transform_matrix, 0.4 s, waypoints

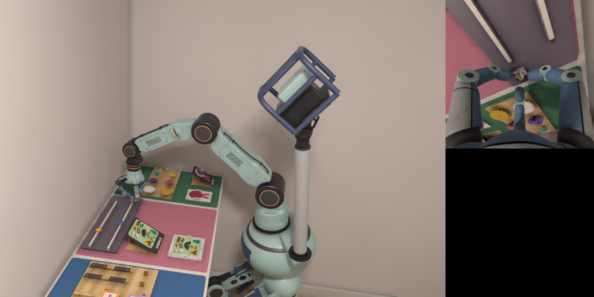R 523 -226 34, -1 0 -100, 26 -97 0, 30, tips 0 -23 133, 20 11 132, -20 11 132. Base. Camera 495 1226 1004, -22 -88 -43, -98 19 11
matrix: 0.966 0.258 -0.008 0.523 0.258 -0.966 0.001 -0.226 -0.008 -0.003 -1.000 0.034; gripper: 0.030; thumb: 0.000 -0.023 0.133; index: 0.020 0.011 0.132; middle: -0.020 0.011 0.132
base: 0.000 0.000 0.000

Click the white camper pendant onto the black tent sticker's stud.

matrix: 0.964 0.266 -0.009 0.524 0.266 -0.964 0.001 -0.227 -0.008 -0.004 -1.000 0.020; index: 0.020 0.011 0.133; middle: -0.020 0.012 0.132
